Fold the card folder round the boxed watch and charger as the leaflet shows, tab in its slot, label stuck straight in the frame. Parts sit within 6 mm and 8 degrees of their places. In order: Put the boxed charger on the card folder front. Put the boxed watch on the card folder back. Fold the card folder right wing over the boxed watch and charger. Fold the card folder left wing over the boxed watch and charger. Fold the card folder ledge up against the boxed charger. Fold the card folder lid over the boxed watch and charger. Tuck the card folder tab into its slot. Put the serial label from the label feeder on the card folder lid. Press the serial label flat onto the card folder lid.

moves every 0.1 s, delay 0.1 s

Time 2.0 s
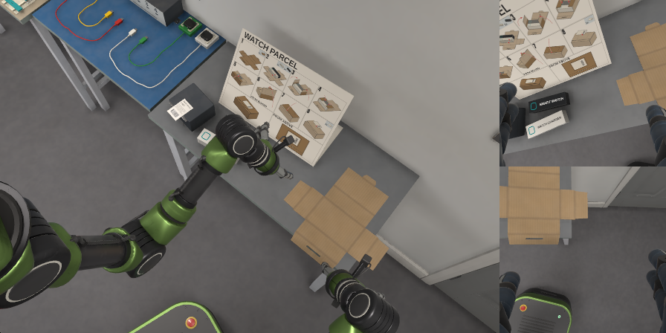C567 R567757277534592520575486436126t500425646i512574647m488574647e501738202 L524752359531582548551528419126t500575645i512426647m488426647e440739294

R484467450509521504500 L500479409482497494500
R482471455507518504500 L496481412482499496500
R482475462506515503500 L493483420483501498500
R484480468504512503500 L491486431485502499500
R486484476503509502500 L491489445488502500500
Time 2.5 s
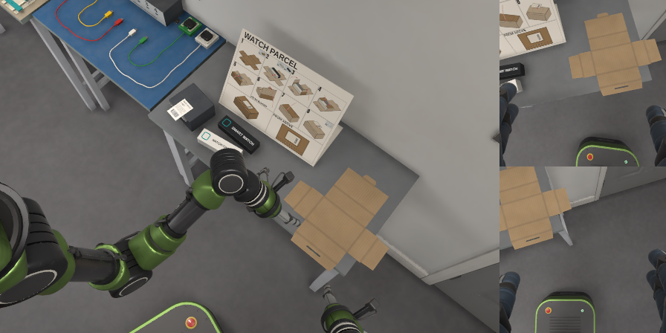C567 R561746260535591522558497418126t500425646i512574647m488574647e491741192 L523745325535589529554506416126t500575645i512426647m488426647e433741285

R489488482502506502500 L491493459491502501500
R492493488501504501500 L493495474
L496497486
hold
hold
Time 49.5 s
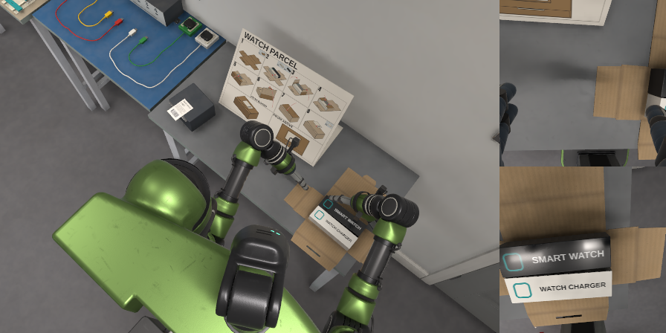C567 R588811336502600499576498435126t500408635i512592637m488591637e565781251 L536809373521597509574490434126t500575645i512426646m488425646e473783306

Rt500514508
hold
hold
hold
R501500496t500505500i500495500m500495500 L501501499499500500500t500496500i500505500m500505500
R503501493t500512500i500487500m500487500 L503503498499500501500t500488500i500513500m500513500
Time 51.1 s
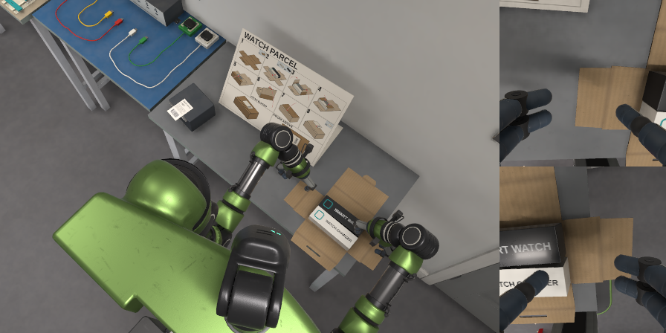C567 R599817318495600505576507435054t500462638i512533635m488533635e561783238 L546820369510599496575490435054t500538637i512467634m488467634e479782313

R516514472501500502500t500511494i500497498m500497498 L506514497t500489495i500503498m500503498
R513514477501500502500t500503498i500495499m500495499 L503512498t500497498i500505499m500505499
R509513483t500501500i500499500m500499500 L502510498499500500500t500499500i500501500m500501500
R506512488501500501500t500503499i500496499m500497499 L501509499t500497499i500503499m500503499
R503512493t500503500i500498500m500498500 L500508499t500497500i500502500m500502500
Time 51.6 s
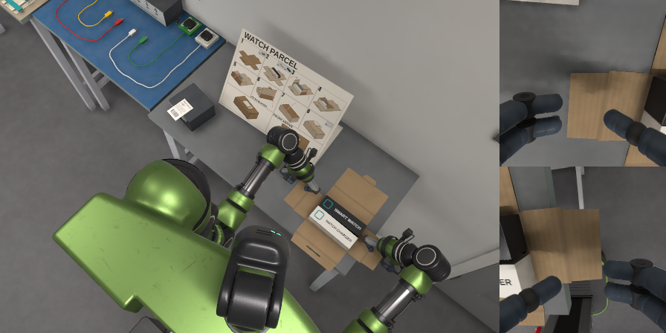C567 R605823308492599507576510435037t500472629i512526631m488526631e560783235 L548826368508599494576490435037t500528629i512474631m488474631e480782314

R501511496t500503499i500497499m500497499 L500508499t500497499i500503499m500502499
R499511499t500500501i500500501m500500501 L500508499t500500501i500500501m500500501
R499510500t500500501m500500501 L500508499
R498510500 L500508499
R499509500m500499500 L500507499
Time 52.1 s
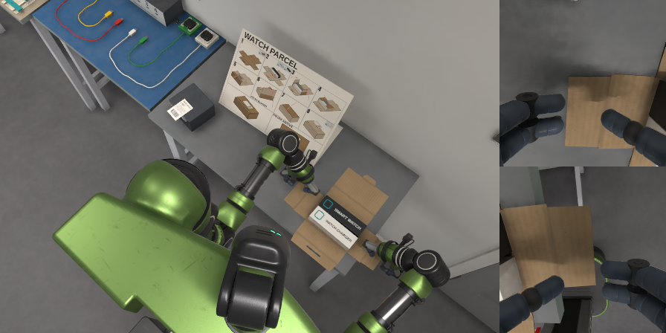C567 R605828307492599507576511435033t500474630i512524631m488525631e559783234 L548829368508599493576490435033t500526630i512476631m488475631e479782314

R499509500 L500506499t500499500m500501500
R499508500 L500505499i500500499
R499508500 L500505499
R499507500 L500505499
R499506500 L499504499
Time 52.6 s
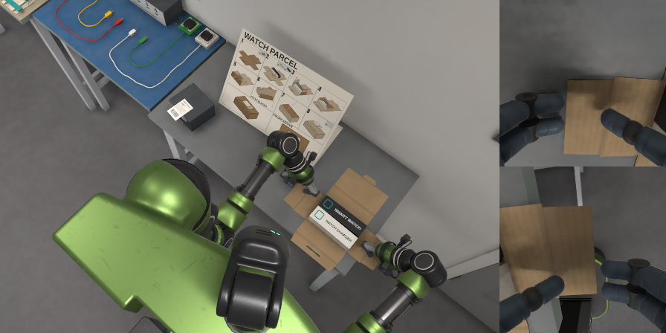C567 R605831308492599507576511435032t500475630i512524631m488524631e559783234 L548832368508599493576490435032t500525630i512476630m488476631e479782314

R499505499 L499504499
R499505499 L499503499
R499504499 L500503499
R499503500 L500503499
R499503500
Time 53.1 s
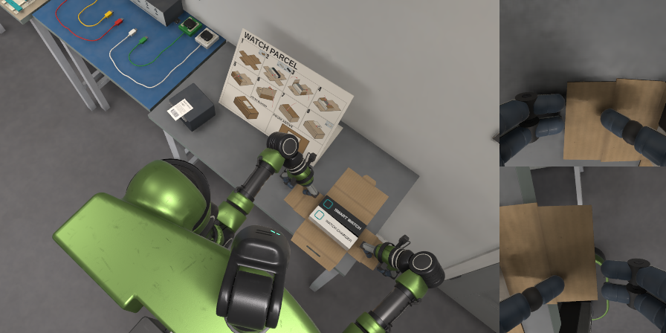C567 R605834308492599507576511435032t500475630i512524631m488524631e559783234 L548833368508599493576490435032t500525630i512476630m488476631e479782313

L500502499
hold
L500502499
R500501500 Li500500501
Lm500499501
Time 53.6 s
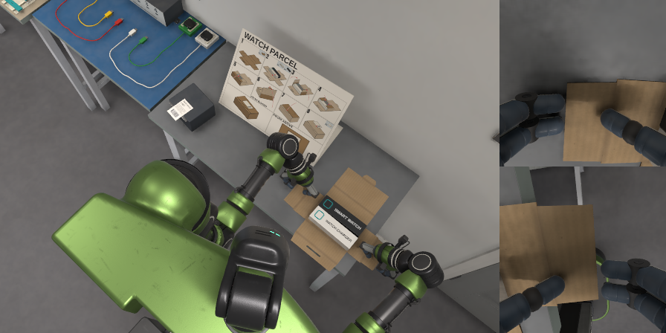C567 R605834308492599507576511435032t500475630i512524631m488524631e559783234 L548834368508599493576490435032t500525630i512476630m488476630e479782313

hold
hold
R500501499 L500503499
R500502499
Rt500499500 L500504499
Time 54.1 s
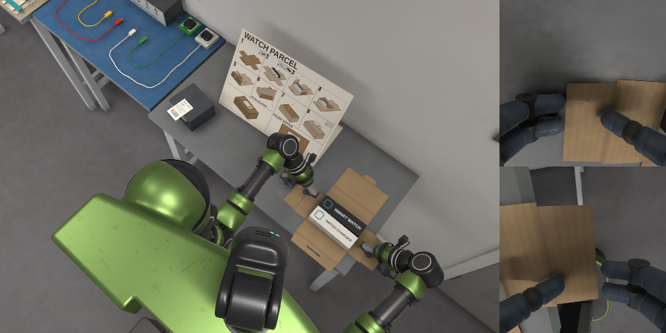C567 R605834308492599507576511436032t500475630i512524631m488524631e559783234 L548834368508600494576490436032t500525630i512476630m488476630e479782313

hold
Lt500500499
hold
Ri500499499 Li500501502
hold
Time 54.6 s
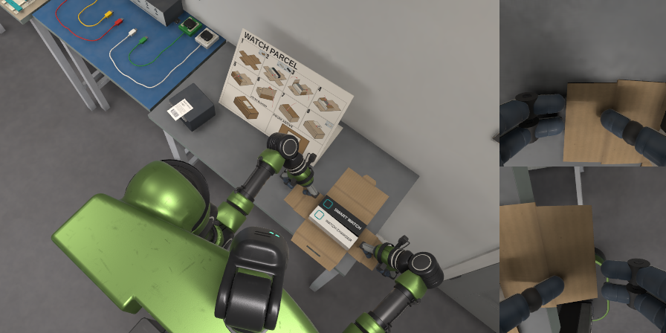C567 R605834308492599507576511435032t500475629i512524630m488524631e559783234 L548834368508600494576490436031t500525629i512476630m488477630e479782313

Rt500500501 Li500500502m500499502
R500501500501500502500 L500503499
R500501499503500504500 Li500500502m500498502
R501501499506500506500 L500502499
R501501499507500508500 Lm500498502
R501501499507500508500 Li500500502
R500501500506500507500 L500502499
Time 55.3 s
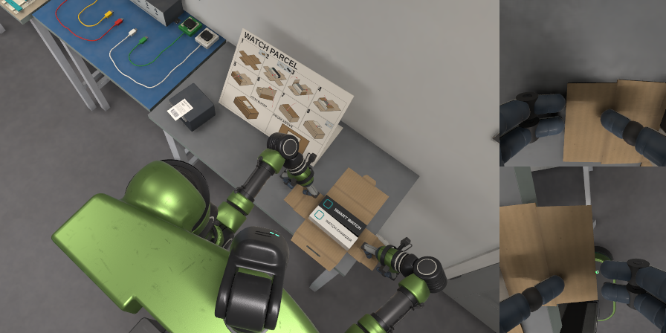C567 R605835308484598514574521437032t500475630i512524630m488524631e560783234 L548834368508600494576490436032t500525629i512476631m488476631e479782313

Rt500501500 Li500500502
L500502499
hold
hold
Rt500500499
hold
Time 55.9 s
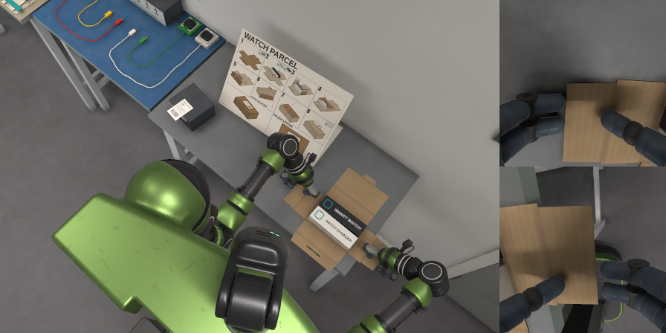C567 R605835308480597517573526437031t500475630i512524630m488524631e560783235 L548833368508600494576490436032t500525629i512476631m488476631e479782313

Li500500501m500498501
R499501500
hold
Rt500500501
Rt500499501
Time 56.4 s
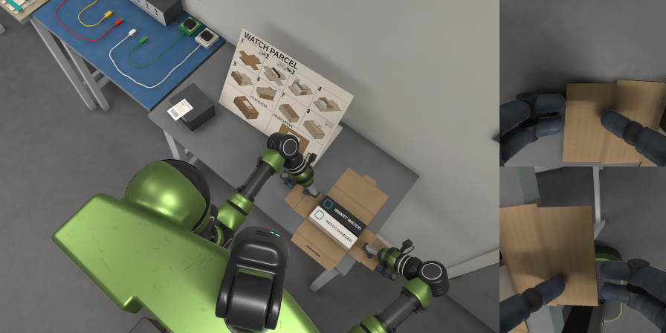C567 R605835308480597517573526437031t500476629i512524630m488524631e560783235 L548833368508600494576490436032t500525629i512476631m488476631e479782313

hold
hold
R498500501 L501502498
R497500502 L502502497
R496500503t500498501 L504502496
R495500503 L504502495i500501500
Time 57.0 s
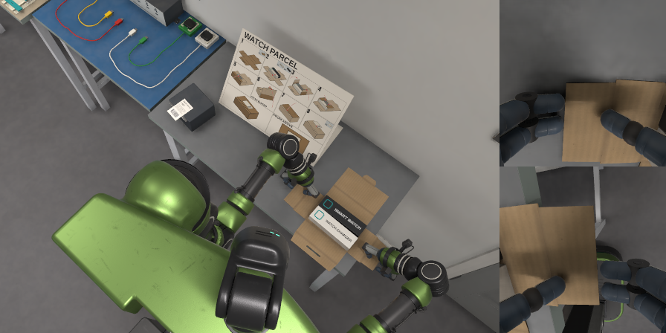C567 R604835308480597517573526437031t500476629i512524630m488524631e560783235 L549833368508600494576490436033t500525629i512475631m488475631e479782313

R496500503 L504502495
R496500502 L503501496m500501500
R497497502t500498501i500499500 L502498496m500502500
R497494502m500498499 L502495496i500504500
R496490502499500499500t500499501 L503491496i500505499m500504499
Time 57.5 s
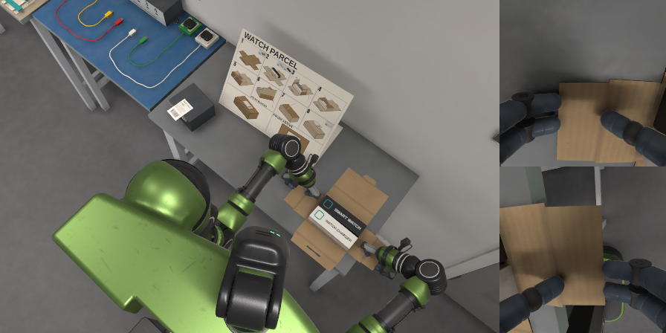C567 R603835309480597517573526437034t500474630i512526631m488526631e560783234 L550833367507600494576490436036t500525629i512472632m488472632e480782313

R495487503498500498500t500501500i500497500 L504487495i500507498m500505499
R493485504497500496500i500496499m500495498 L505484493i500508497m500507498
R492485506495500494500i500494499 L507484492i500509497
R492486506493500492500m500493498 L508485492i500510496m500509497
R494487504493500491500i500492499m500492498 L506488493i500511495m500510496
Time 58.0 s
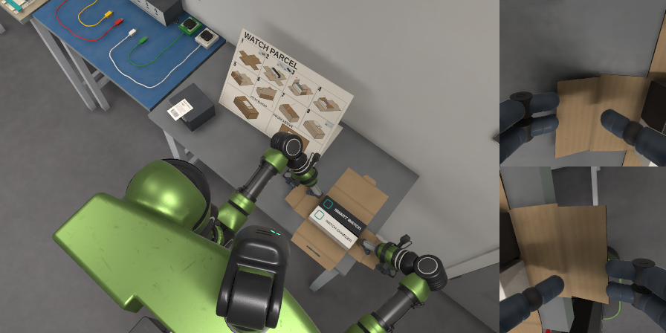C567 R602830310485598513574520436037t500475630i512528632m488529631e559783234 L551828366508600494576490436037t500525629i512471632m488471632e480782313

R500491498i500491498m500491498 L499493499i500512495m500511496
R507497493497500496500m500491498 L492500505
R510507491i500494498 L487510509m500506499
R510516491 L487517510i500501501m500501501
R506521494i500501500m500501500 L490521507i500495503m500496502
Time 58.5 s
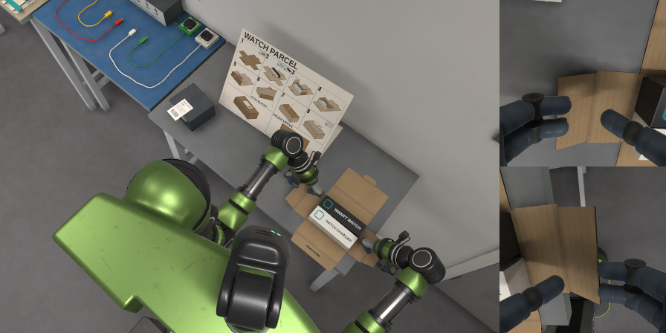C567 R604828309492599507575511435028t500475630i512520629m488519629e559783234 L550827367508599493576490435026t500525629i512482627m488482628e480782314

R502520496i500504501m500504501 L494520503i500494503m500495502
R500514498m500505501 L497515501m500496501
Ri500503501 L499508500
Rm500502501
Li500499500
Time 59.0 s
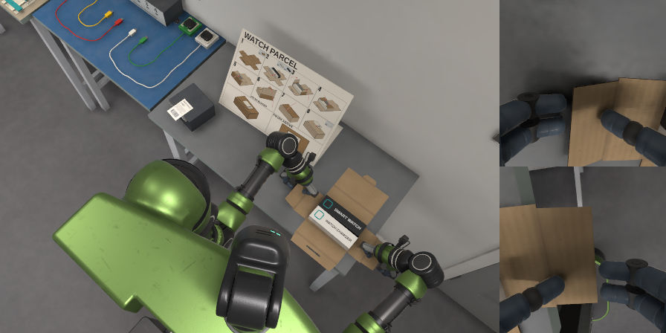C567 R605834308492599507575511435031t500475629i512523630m488523630e559783234 L548833368508599493576489435031t500525629i512477631m488477630e479782314

Lt500500501
Lt500501501
hold
hold
hold
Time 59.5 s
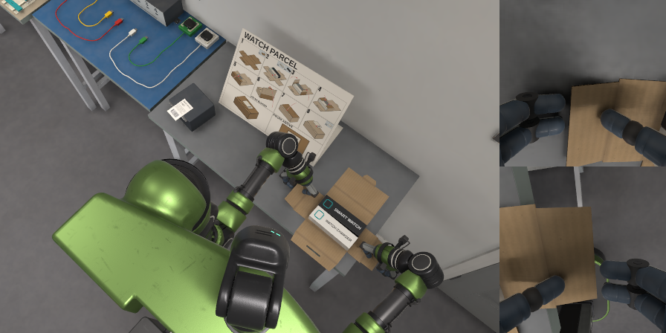C567 R605834308492599507575511435031t500475629i512524630m488524631e559783234 L548833368508599493576490435032t500525629i512476631m488477630e479782314

hold
R501500499503500504500
R501501498507500509500
R502502498513500516500
R501504499517500520500
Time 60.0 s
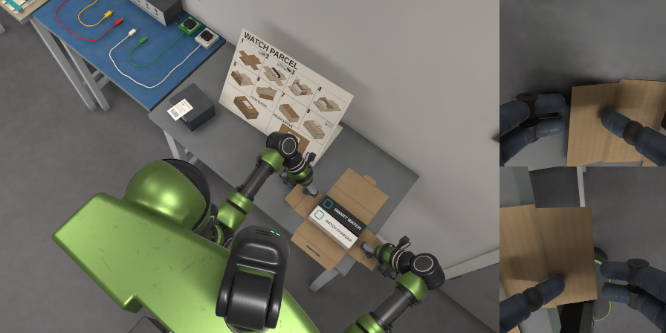C567 R605835308487598511575517436032t500475630i512524630m488524631e560783234 L548833368508599493576489435032t500525630i512476631m488477630e479782314

R498504501516500518500 L502500498
R494504505513500514500 L504500497
R491501508507500507500 L506499494
R488498509502500502500 L508498492
R487493509496500495500 L511496489
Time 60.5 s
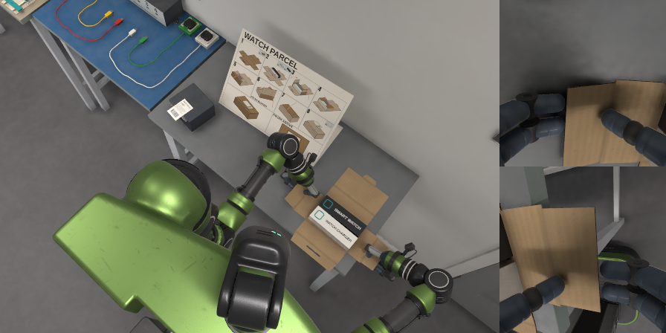C567 R603836310468591528569542441032t500475630i512524630m488524631e562783235 L549833367508599493576490436032t500525630i512476630m488477630e480782313

R488487509492500490500 L513492487
R489480508489500487500 L513485488
R490474507489500486500 L513478488499500499500
R490471507492500487500 L512473489498500498500
R489470508497500489500 L513470488497500496500
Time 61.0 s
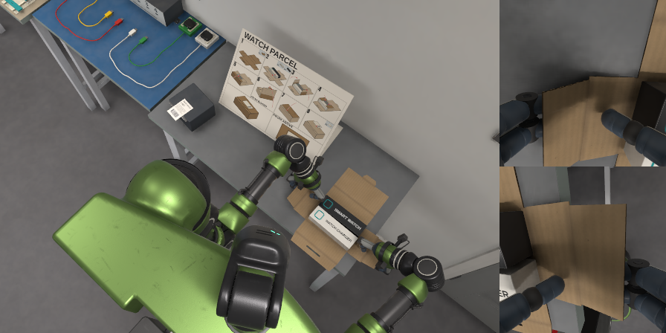C567 R599830313481597517574526437032t500475630i512524631m488524631e559783234 L554829363508599493576489436033t500525630i512476631m488476630e480782313

R487470510503500491500 L514471487496500495500
R485471511508500492500 L516472485496500495500
R482473513513500492500 L518476483495500495500
R480475514516500492500 L520479482495500494500
R478478515518499492500 L520483482495500494500
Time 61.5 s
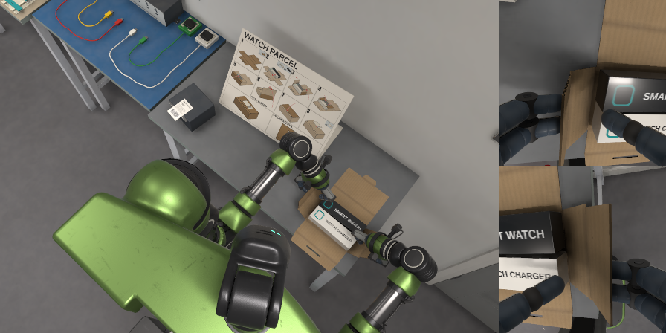C567 R594819317493597523576520439032t500475630i512524631m488524631e554783229 L561818358514598488575481436033t500525630i512476631m488476631e482782313

R479481515518499493500 L519487482495500494500
R480488514517498493500 L517492484495500495500
R481493513516498494500 L515496486496500495500
R482497513514498495500 L513499488496500496500
R483499512513498496500 L512501488497500496500
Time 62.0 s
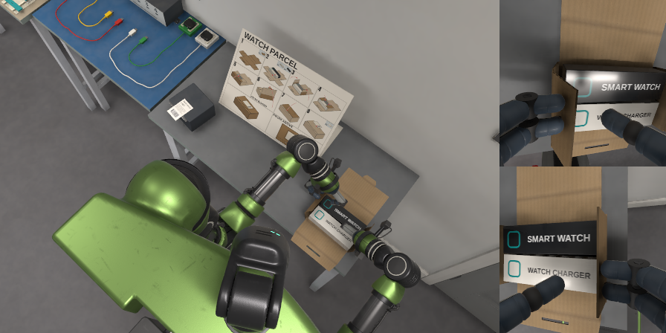C567 R587813324502589545580526445032t500475630i512524631m488524631e548783221 L568814351521596482573472438033t500525630i512476631m488476631e483782313

R484503512511498497500 L511503489497500496500
R485506511508499498500 L510506490
R486510510 L510509491
R488512509502500499500 L509512491500500500500
R491513507499501498500m500498500 L507512493502500502500
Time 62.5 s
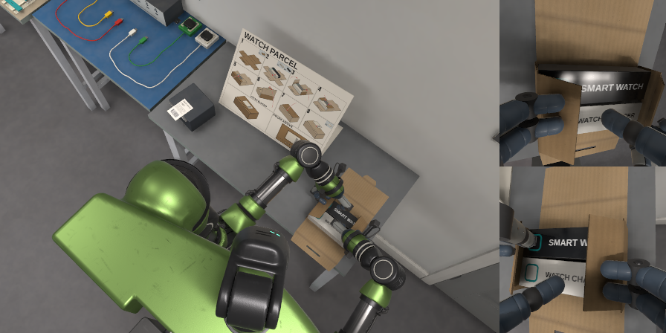C567 R581815329504584555582529450033t500475630i512524631m488525631e546782217 L572816347524595479572468439033t500525630i512476630m488476630e483782313

R495512504498502496500 L504511495503500503500
R498509502497503495500m500498500 L501509498504500504500
R500507500497503495500 L499507499505500505500m500500501
R500505499497503496500 L498505500504500505500
R500504499497503497500 L498504501503500504500
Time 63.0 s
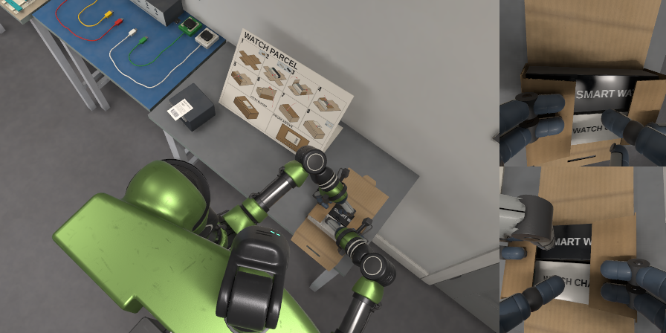C567 R580818330510585552581523447031t500475630i512524631m488523630e547782216 L574820346520597483573474437032t500525630i512476630m488477630e484782313

R500503499 Li500500501m500499500
Rm500502501 L499502500501500501500
hold
hold
Rm500503501
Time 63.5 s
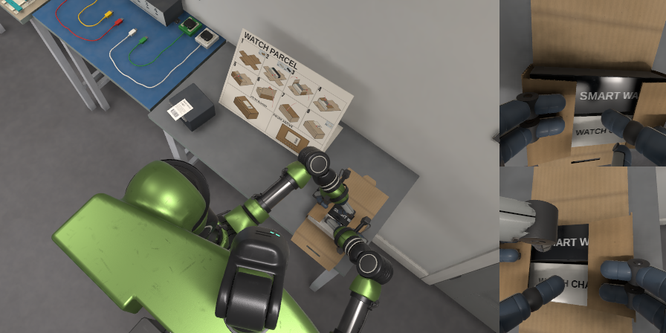C567 R580819330513586549581520445031t500475630i512524631m488522630e548782216 L573820347516598486574478437032t500525630i512477631m488477630e484782313

Lm500498501
Rm500504502 Lt500504506
Lt500498506
Rm500504502 Lt500505506
Lt500509505
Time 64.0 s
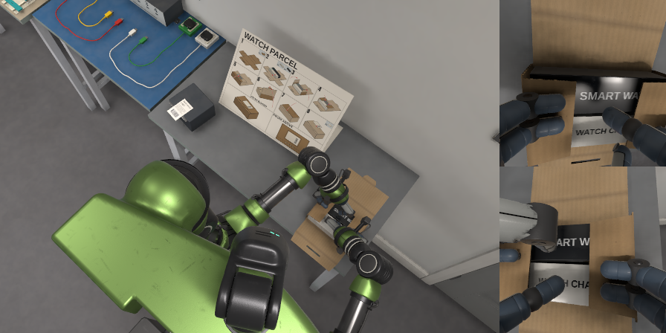C567 R580819330513586549581519445031t500475630i512524631m488523630e548782216 L573820347516598486574478437034t500527636i512476631m488476631e484782313

Lt500512505
Lt500510504
Lt500509504
Rm500503502 Lt500509503
Lt500509503
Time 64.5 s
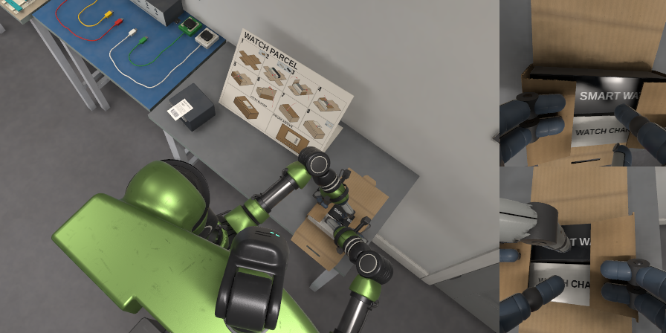C567 R580819330513586549581519444032t500475630i512524631m488524631e548782216 L573820347516598486574478437050t500544643i512476631m488476631e484782313

hold
Rm500503501
hold
hold
hold
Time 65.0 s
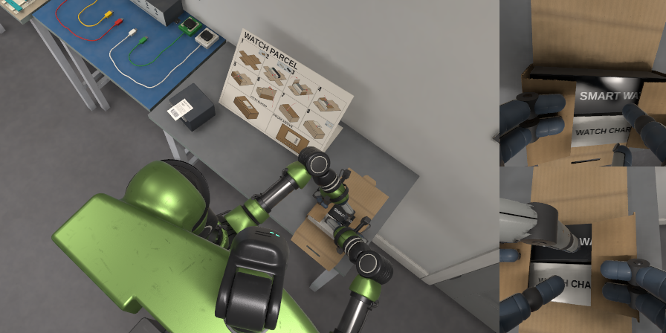C567 R580819330513586549581519444032t500475630i512524631m488525631e548782216 L573820347516598486574478437056t500550645i512476631m488476631e484782313

Lt500509501
Rm500501501 Lt500503503
Lt500510501
Lt500511500
Lt500513499
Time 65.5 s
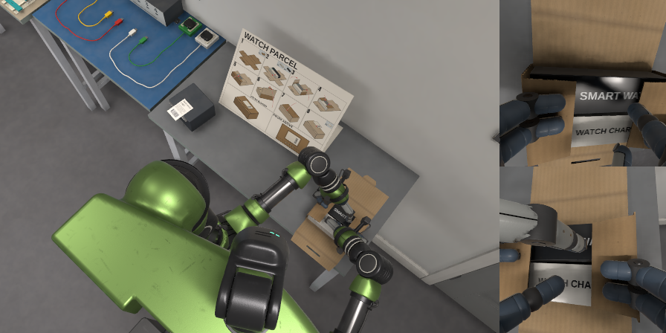C567 R580819330513586549581519444032t500475630i512524631m488525631e548782216 L573820347516598486574478437067t500561646i512476631m488476631e484782313

Rm500501501 Lt500512498
Rm500500501 Lt500511498
Lt500511497
Lt500510497
hold
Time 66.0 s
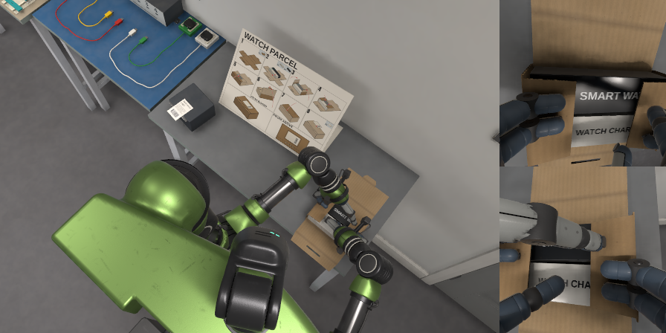C567 R580819330513586549581519444032t500475630i512524631m488524631e548782216 L573820347516598486574478437085t500579643i512476631m488476631e484782313

hold
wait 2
Lt500507497
hold
hold
Lt500501499
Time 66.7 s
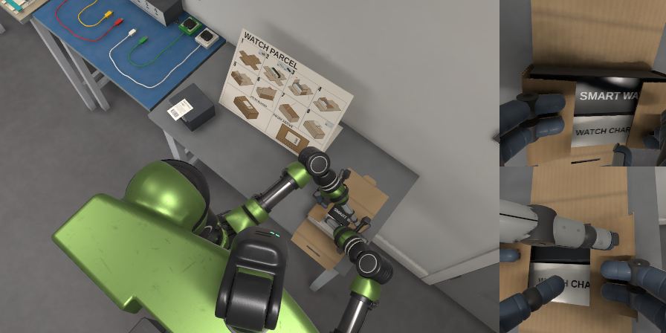C567 R580819330513586549581519444032t500475630i512524631m488524631e548782216 L573820347516598486574478437096t500589639i512476631m488476631e484782313

Rm500502500
hold
hold
hold
R501502497
R502502496 L499502499
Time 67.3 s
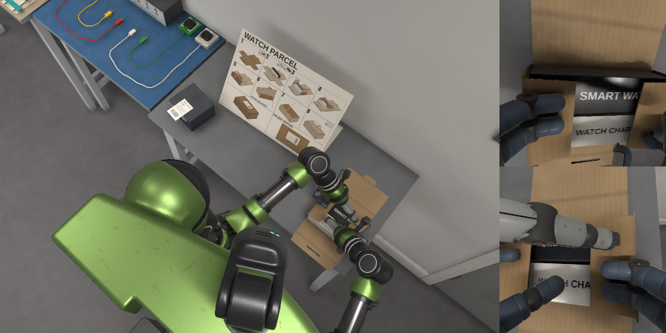C567 R580819330513586549581519444032t500475630i512524631m488524630e548782216 L573820347516598486574478437095t500589639i512476631m488476631e484782313

R503502496 L499502499500500500500
Rm500501502 L499503498501500501500
L499504498502500502500
L499504498503500504500
L499505498503500505500
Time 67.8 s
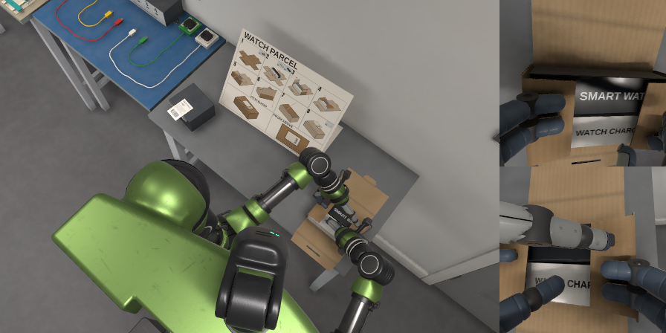C567 R581819329513586549581519444032t500475630i512524631m488524631e547782216 L573821346515598488574481436095t500589639i512476631m488476631e485782313

R499502499m500502501 L499505498504500505500
L499506499504500504500
L499506499503500504500
L499507499502500503500
L499508499
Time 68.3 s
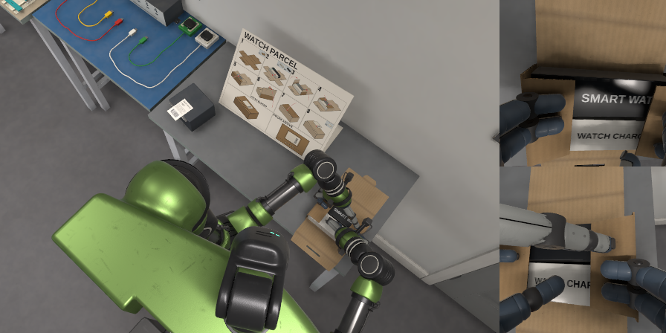C567 R581819329513586549581519445032t500475630i512524631m488524631e547782216 L573822346508599494575490435096t500589639i512476631m488476631e486782313

L498508499
L498508499
L498508499t500499501
Rm500500501 Lt500498501
R499501499
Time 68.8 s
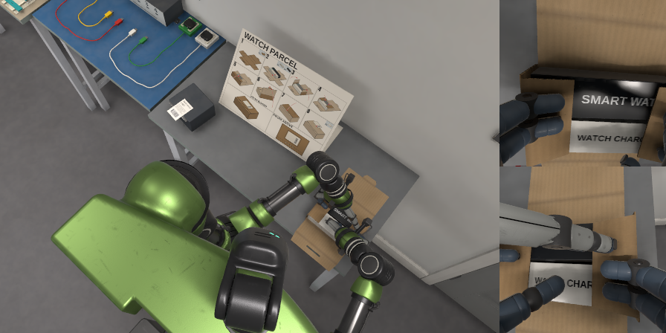C567 R581819329513586549581519445032t500475630i512524631m488525631e547782216 L573822346506600495576492435097t500589638i512476631m488475631e486782313

R499499499
R498493497
R496486496
R488479491500502498500m500499500
R477477486500505496500m500499499
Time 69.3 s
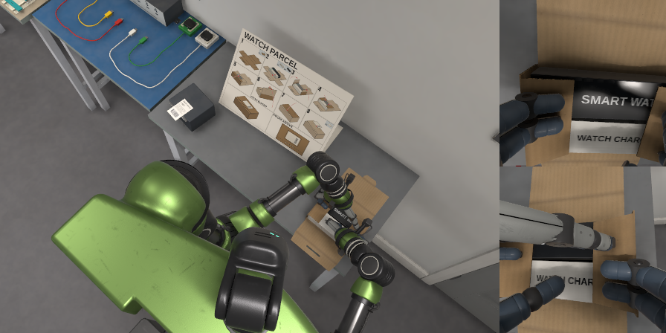C567 R580816328513586550581520444032t500475630i512524631m488525632e547782215 L574822346506600496576492435096t500588639i512476631m488475631e486782313

R462480480499510492500
R451485476499514490500
R445492471500514489500
R444499468501513489500
R448509464502509492500
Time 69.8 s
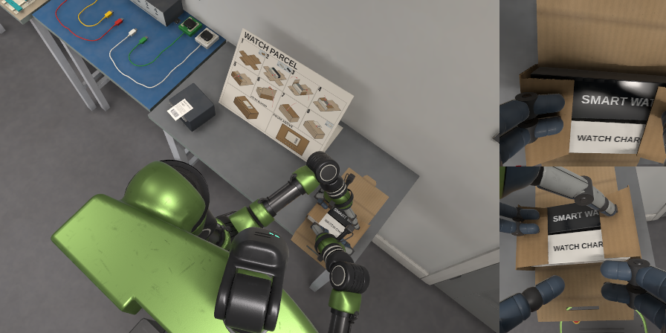C567 R564811319530585544573509433032t500475630i512524631m488524631e553777196 L574822346506600496575492435096t500588639i512476631m488475631e486782313

R454518463
R464521467502502498500
R474519473
R484513483
hold
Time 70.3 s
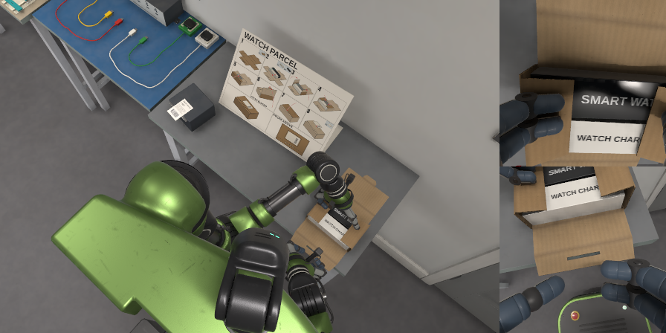C567 R549817306538582544569506428032t500475630i512524631m488524631e571772189 L574822346506600496576492435096t500588639i512475631m488475631e486782313

hold
hold
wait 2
Rt500498501i500501501m500502501
Rt500488509i500511509m500511509
Rt500471516i500529516m500529516
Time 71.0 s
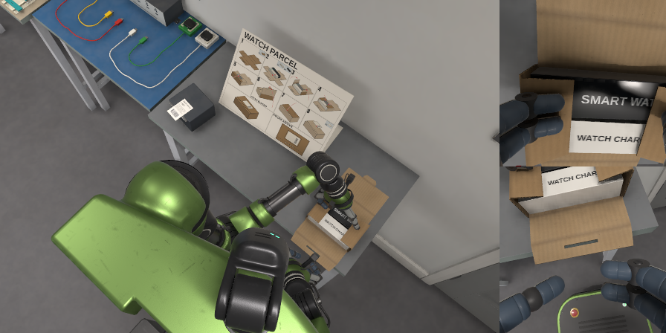C567 R548818305537582544569507428034t500474631i512525632m488525632e572772188 L574822346506600496576492435096t500588639i512475631m488475631e486782313

Rt500460514i500542514m500542514
Rt500467507i500536506m500536506
hold
Rt500490499i500508499m500508499
Rm500503499
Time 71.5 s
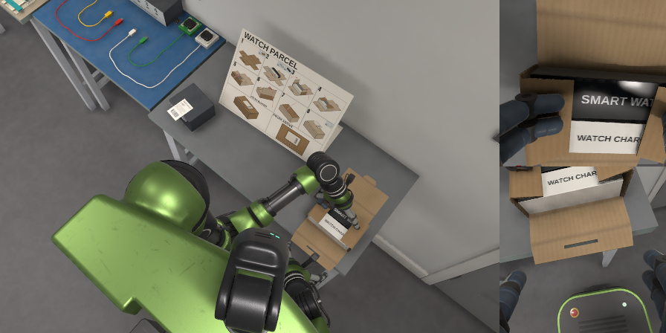C567 R548818305537582544569507428126t500429647i512572647m488572647e572772188 L574822346506600496576492435096t500588639i512475631m488475631e486782313

Rt500497499
R499502500t500507500i500492500m500493500
R499507500t500512500i500488500m500488500
R499513499i500489500m500489500
R499520499t500510499i500490499m500490499
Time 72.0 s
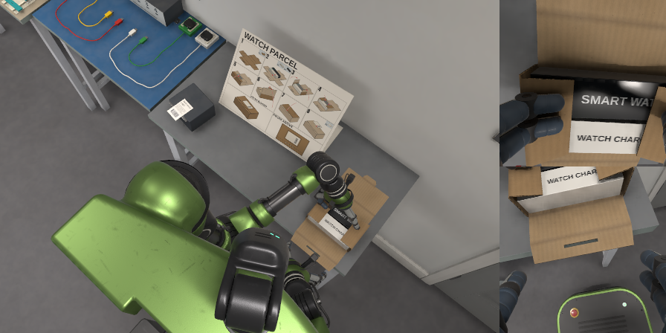C567 R548820305538582544569507428109t500436646i512562647m488563647e572772189 L574822346506600496576492435096t500588639i512475631m488475631e486782313

R499525500t500501500i500499500m500499500
R500528500t500510501i500493501m500493501
R500528501t500504500i500497500m500497500
R501526502t500508500i500493500m500493500
R503523505t500499499i500500499m500500499
